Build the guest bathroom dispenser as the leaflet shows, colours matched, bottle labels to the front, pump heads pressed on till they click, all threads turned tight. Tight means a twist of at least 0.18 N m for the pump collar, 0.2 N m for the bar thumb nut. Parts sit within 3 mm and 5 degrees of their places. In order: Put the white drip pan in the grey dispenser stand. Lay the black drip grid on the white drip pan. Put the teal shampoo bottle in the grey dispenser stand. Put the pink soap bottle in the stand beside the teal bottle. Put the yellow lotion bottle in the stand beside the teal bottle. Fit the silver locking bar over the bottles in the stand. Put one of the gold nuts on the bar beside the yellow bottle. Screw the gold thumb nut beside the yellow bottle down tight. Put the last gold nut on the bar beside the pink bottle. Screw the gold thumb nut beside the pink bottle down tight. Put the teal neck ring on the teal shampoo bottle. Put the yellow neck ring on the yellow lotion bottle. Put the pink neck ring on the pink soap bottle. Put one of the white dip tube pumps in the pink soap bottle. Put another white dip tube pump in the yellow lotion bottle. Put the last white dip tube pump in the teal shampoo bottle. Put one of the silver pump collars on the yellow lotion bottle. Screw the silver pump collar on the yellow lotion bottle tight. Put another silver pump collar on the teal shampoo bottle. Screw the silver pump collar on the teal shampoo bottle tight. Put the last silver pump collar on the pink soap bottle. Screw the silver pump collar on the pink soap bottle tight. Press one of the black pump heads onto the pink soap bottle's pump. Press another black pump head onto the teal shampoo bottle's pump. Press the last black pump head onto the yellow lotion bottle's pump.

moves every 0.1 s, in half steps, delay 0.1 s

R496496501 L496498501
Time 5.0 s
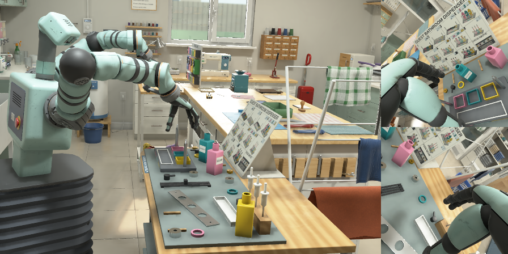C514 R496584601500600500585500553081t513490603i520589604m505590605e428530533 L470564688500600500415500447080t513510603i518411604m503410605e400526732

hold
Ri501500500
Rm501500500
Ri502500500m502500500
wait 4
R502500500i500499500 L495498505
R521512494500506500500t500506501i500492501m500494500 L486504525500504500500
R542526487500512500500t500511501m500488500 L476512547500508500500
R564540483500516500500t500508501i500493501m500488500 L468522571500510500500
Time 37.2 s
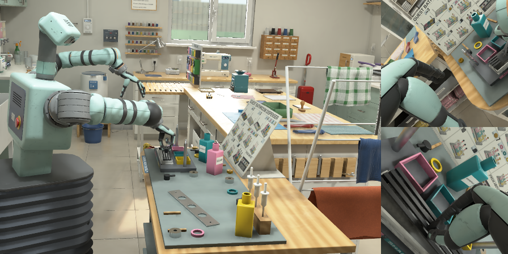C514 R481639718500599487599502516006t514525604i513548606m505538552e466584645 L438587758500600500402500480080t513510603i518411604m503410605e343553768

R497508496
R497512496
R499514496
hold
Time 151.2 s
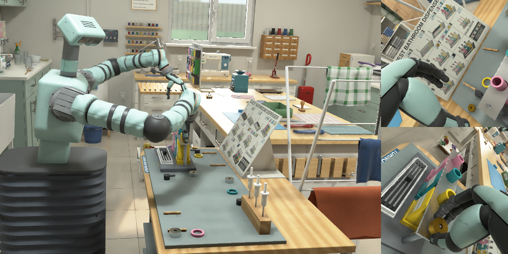C514 R501617688500600500510500600018t508522604i521552605m505554606e475584597 L489587755500600500402500518060t513497605i520424606m506424605e408560803

Rt509522493i498491497m500489495
Rt510524492i498490496m500488495
R498496498500504500500t510526490i497488495m500487494
R498496498500526500500
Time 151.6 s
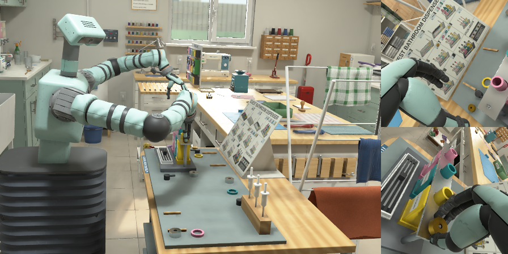C514 R501617688500600501516499599018t509522604i521552605m505554605e475584596 L489587755500600500402500518060t513497605i520424606m506424605e408560803

R498496498498550500500t510526490e499492496
R498496498500560500500
R498496498500562500500
R500496498500562500500
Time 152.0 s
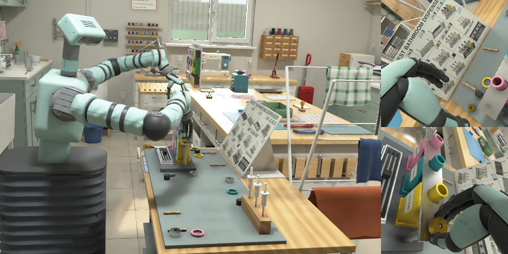C514 R501617688500600500545500589018t511523604i520552605m506554605e475582595 L489587755500600500402500518060t513497605i520424606m506424605e407559803

R503496495500556498500i498490496m499485493
R503496495500536498500
hold
hold
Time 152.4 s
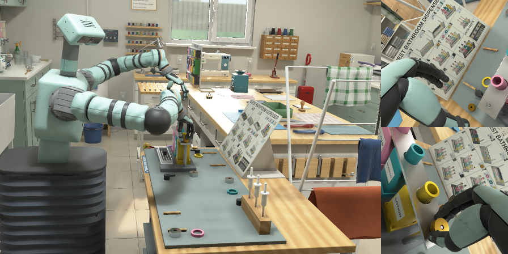C514 R501617688501600500575499567017t512523604i520550604m507555606e476578598 L488587756500600500402500518060t513497605i520424606m506424605e408560803

R503496493500502500500t509525490i498491497m497483492
Rt507519494i499493498m498487495 Lt500497500i500501500m500503500
Rt502507499i500498500m500495499 Lt500495500i500504500m500505500
Rt500499500i500501500m502500500
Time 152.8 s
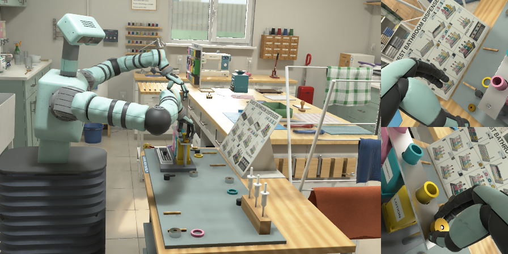C514 R501617688501600500575499566017t512523604i520550605m505555606e476578598 L489587755500600500402500518060t513497605i520424606m506424605e408560803

Rt500499500i499501500m501501500 Lt500495500i500504500m500505500
Rt500499499i499502499m500502499 Lt500496500i500504500m500504500
Rt500499499i499502499m500502499 Lt500496500i500504500
Rt500495500i500505500m500505500 Li500501500
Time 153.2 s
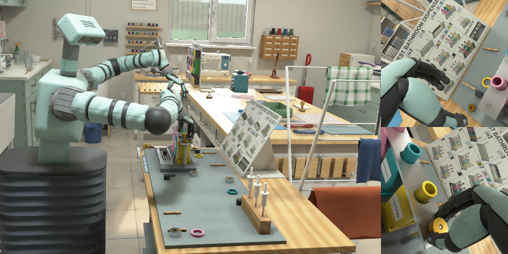C514 R501617688501600500576499565023t512520604i520554605m507557606e476578598 L489587755500600500402500518048t513491605i520430606m506431605e408560803

Rt501489500i500513500m499510500 Lt500491499i499504499m500505499
Rt501490500i500516500m499509500 Lt500498500i500501500m500501500
Rt501494500i500510500 Lt500501500i500501500
Ri500503500 Lm500498501
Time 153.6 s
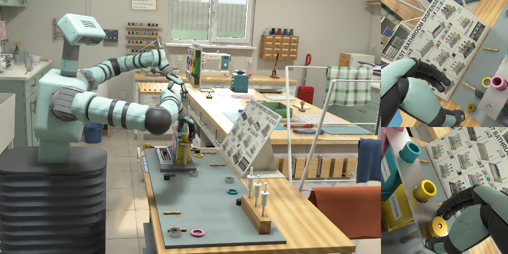C514 R501617688501600500576499565040t512512604i520565605m506566606e476578598 L489587755500600500402500518039t513485604i520433605m506434604e408560803

hold
R498494498 L500500500
R496478499m499500500 L509520505500506500500
R493460495 L520544511500512500500
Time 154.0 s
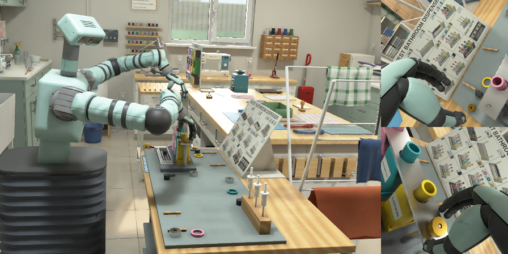C514 R501617688501600500576499565045t513510604i520568605m506568605e476578598 L489587755500600500402500518043t513489604i520432605m506432605e408560803

R497456474 L531564515500516500500
R503462449500504500500 L537578516500520500500
R507462426500506500500 L541586513502522498500
R509460411500508502500 L541586513502522498500
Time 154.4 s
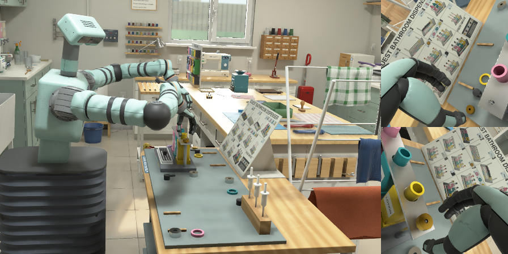C514 R501609682501600500577499564045t513510604i520568605m505568605e475573593 L496601759499600499405499530044t513489604i520432605m506432605e410568802

R510462405500508502500 L541586515500522498500
R510460405500510500500 L541586515500522498500
R510460407498510500500 L541586515502522500500
R510462407498508502500 L539584515502522500500
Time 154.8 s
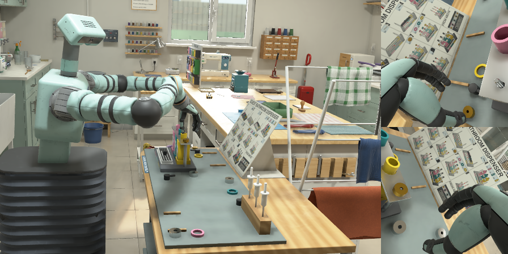C514 R504601662501600501581499559045t513510604i520568605m505568605e467567576 L505621763500600499411500546044t513489604i520432605m506432605e416581799

R512460405500508502500 L533574515502518498500
R512460405500510500500 L526560510502512498500
R509462409498510500500 L515544505502508498500
R508466417498508500500 L504530501
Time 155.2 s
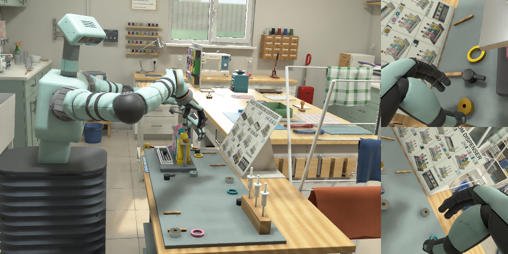C514 R508593642501600501584499553045t513510604i520568605m505568605e455561562 L513638766499600500419500558044t513489604i520432605m506432605e423592793

R505470436498506500500 L498514500
R502478455
R502488477500502500500
hold
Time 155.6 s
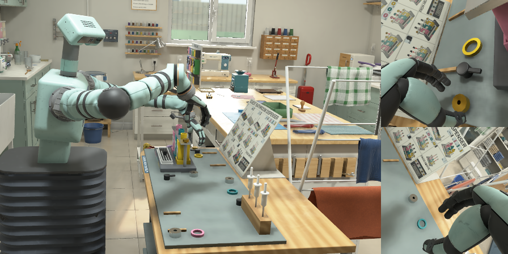C514 R509587627500600500587500550045t513510604i520568605m505568605e447557556 L514643766500600500420500559044t513489604i520432605m506432605e424595791

hold
hold
hold
hold
hold
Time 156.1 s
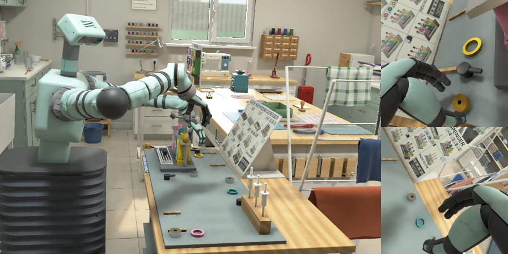C514 R510586626500600500587499549045t513510604i520568605m505568605e446557556 L514643766500600500419500559044t513489604i520432605m506432605e424595792

R496498501
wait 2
L496510499t500497500i500503500m500503500
L494524499t500495500i500505500m500505500
L496526501t500495500i500505500m500505500
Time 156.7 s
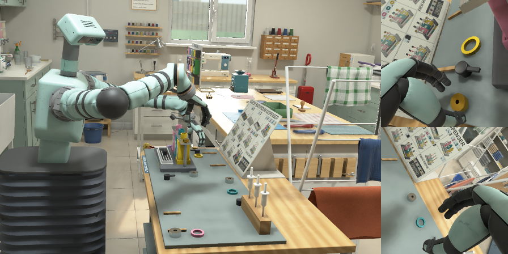C514 R510587627500600500587499549045t513510604i520568605m505568605e446557556 L513645766500600500420500559041t513488604i520434605m506434605e424595791

L496522501t500495500i500505500m500505500
Lt500496500i500506500m500505500
L498500498t500496500i500505500m500505500
Lt500496500i500506500m500505500
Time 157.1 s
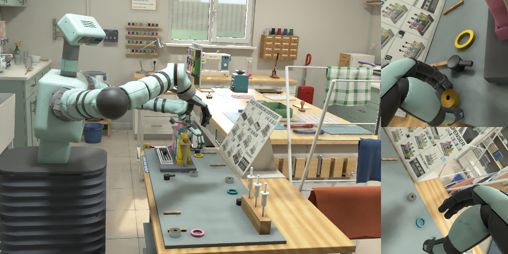C514 R510587627500600500587499549045t513510604i520568605m505568605e446557556 L513649766500600500420500559029t513482605i520441606m506440605e424598791

Lt500496500i500506500m500505500
Lt500496500i500506500m500506500
Lt500498500i500506500m500506500
Lt500494499i499503499m500502499
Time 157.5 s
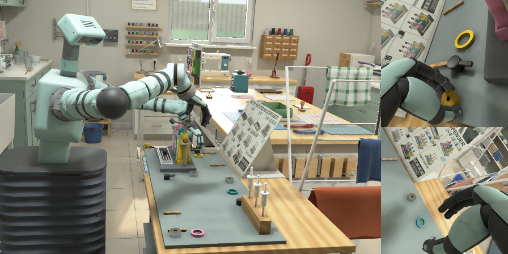C514 R510587627500600500587499549045t513510604i520568605m505568605e446557556 L513649766500600500419500559022t513480605i520446606m506445606e424598791

Lt501487497i499505498m499504498
Lt501481494i499506497m499506496
L498494500t501483495
L498482500t501485496i499508498m500508497
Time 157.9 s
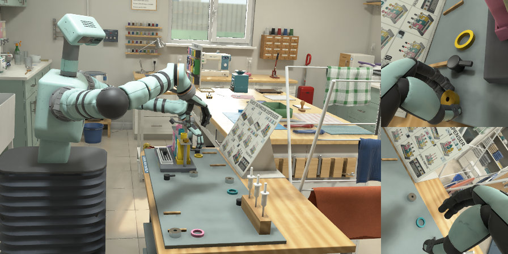C514 R510587627500600500587499549045t513510604i520568605m505568605e446557556 L513649766500600500419500559019t513477604i520447605m505445605e424598791

L498468500t501489498i499507499m500507498
L498462498
L498466498t501488497
L498478500i499506498
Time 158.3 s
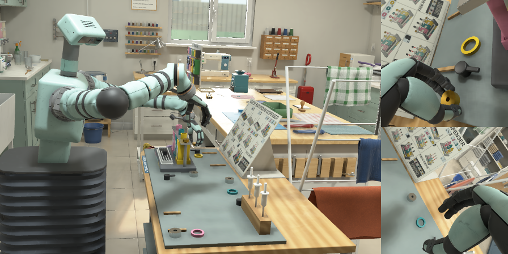C514 R510587627500600500587499549045t513510604i520568605m505568605e446557556 L513643766500600500419500559019t513478605i520447606m505446605e424595792

hold
hold
hold
L493486495500490500500
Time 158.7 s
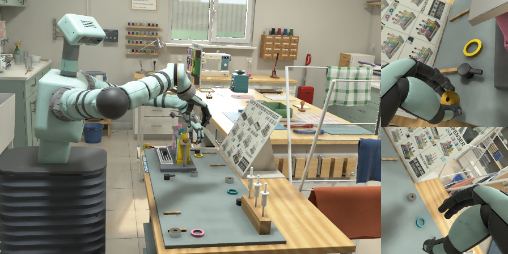C514 R510587627500600500587499549045t513510604i520568605m505568605e446557556 L513642766500600500419500559019t513478605i520447606m505446605e424594792

L487472494500480500500
L483462493500474500500t502487497
L482458489498470500500t502485496i499507498m500508497
L481454487498466498500t502483495i498508497
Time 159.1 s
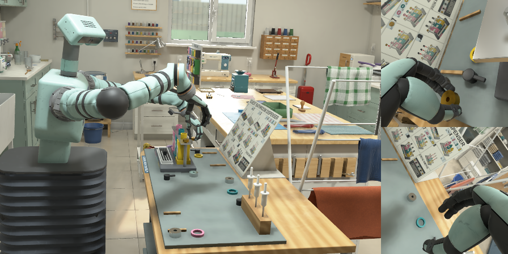C514 R509587627500600500587499549045t513510604i520568605m505568605e446557556 L511636765500600500411500546019t513478605i520447606m505446605e421591795

L480454489500464500500m500509497
L480456489500464502500
L481454487498466500500
L482458489498466500500
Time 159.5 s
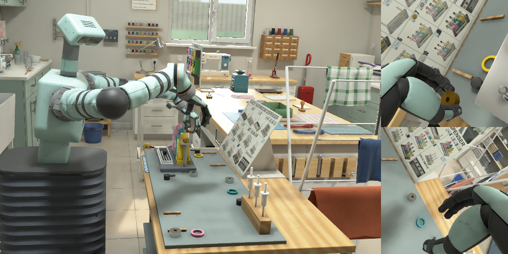C514 R510587627500600500587499549045t513510604i520568605m505568605e446557556 L507626762500600500402500520018t513478605i520448605m506446606e417584798

L480462489498464500500
L480466489500464500500
L482468489500466500500
L482472489498466500500
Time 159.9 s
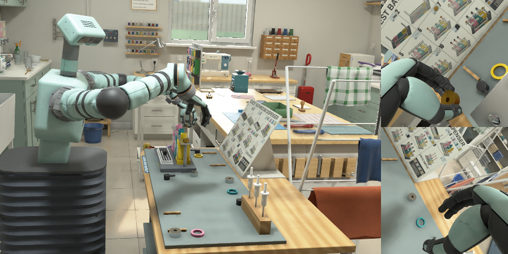C514 R510587627500600500587499549045t513510604i520568605m505568605e446557556 L503619760501600500400501493018t513478605i520448605m506446606e417578800

L482474489498464500500
L481476487500464500500
L480480487500466500500
L480482489500466500500
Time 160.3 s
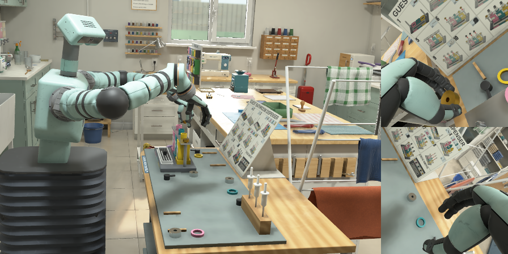C514 R510587627500600500587499549045t513510604i520568605m505568605e446557556 L500614757501600499406501466018t513478605i520448605m506446606e419574799

L480484489498464502500
L481486487498464502500
L482488489500464500500
L482488489500466500500
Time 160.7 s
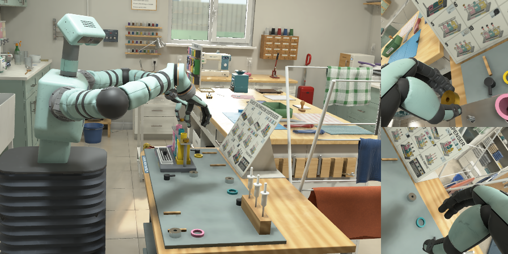C514 R510587627500600500587499549045t513510604i520568605m505568605e446557556 L496611755501600498418500442018t513478605i520448605m506446606e423571796

L480486489498466500500
L482488489498468500500
L484494491500472502500
L489508494500480502500
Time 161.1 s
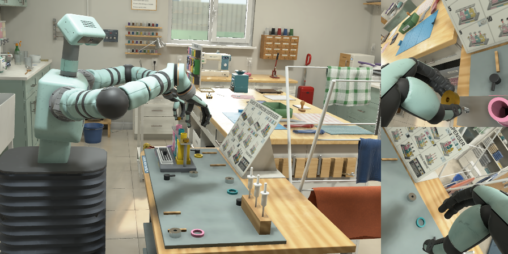C514 R510587626500600500587499549045t513510604i520568605m505568605e446557556 L492609752502600498435500424018t513478605i520448605m506446606e427566793

L493516497500490500500t502487497i500505499m499506498
L496512499
Lm499507497
Lt501488497i499506498
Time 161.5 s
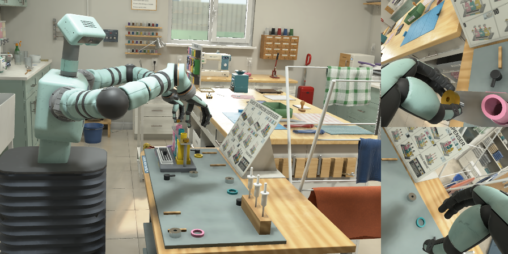C514 R510587626500600500587499549045t513510604i520568605m505568605e446557556 L491612752502600498441499419019t513478605i521447606m505446606e429565792

hold
L498498500
L498502502500500502500
L500506502
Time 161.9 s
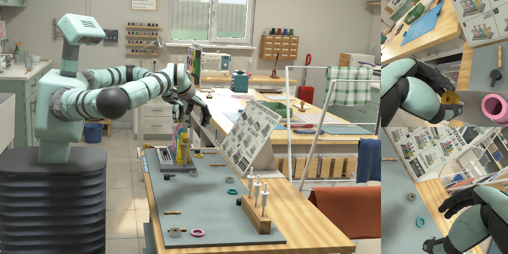C514 R510587626500600500587499549045t513510604i520568605m505568605e446557556 L491613752501600498441499419019t514478605i520447605m505446605e429566792

L500506500
L498506500
L498504500
L496502501
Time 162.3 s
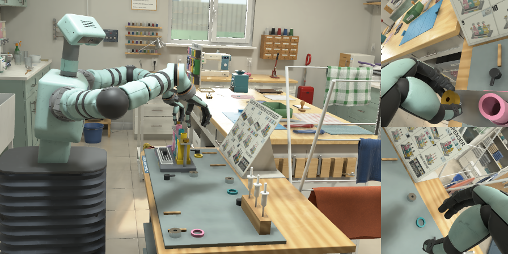C514 R510587626500600500587499549045t513510604i520568605m505568605e446557556 L492615752501600498441499419019t514478605i520447605m505446605e430567792

L496502501
hold
hold
hold
L498504500500500502500
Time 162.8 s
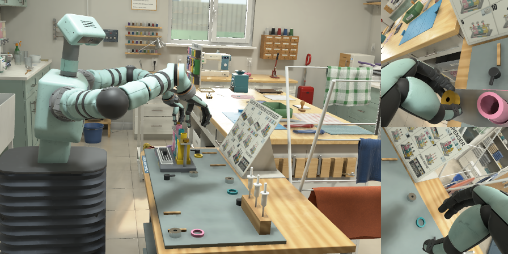C514 R510587626500600500587499549045t513510604i520568605m505568605e446557556 L491615752500600498441499419019t514478605i520447605m505446605e430567792

L498510502500504502500
L498508500500532502500
L498500500500562500500t500486496m500505498
L498500500498574500500t500484495i498506498m500506498
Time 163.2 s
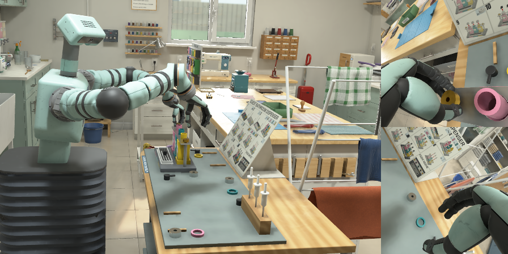C514 R510587626500600501587499549045t513510604i520568605m505568605e446557556 L492617752499600499433498426019t514478605i520448605m505447605e428569793

L498500500498576500500t500483495i498507498m500507498
L498500500500576498500t500482494m500507497
L498500500500572498500i499508498
L498500502500544498500
